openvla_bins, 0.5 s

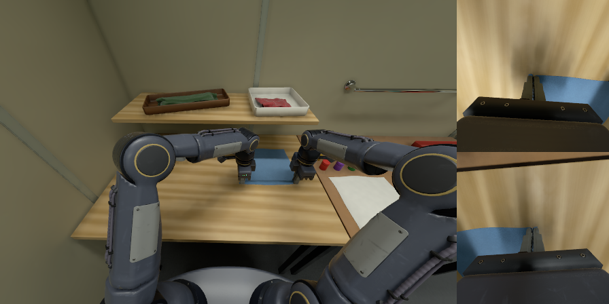R 293 124 662, 0 74 67, 0 67 -74, 2. L 61 123 663, 1 74 68, 0 -68 74, 2. Base. Head 0 42. Camera 550, 0 -74 -67

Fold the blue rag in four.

126 120 117 126 126 127 10 127 120 115 128 127 126 10 128 128 128 128 128
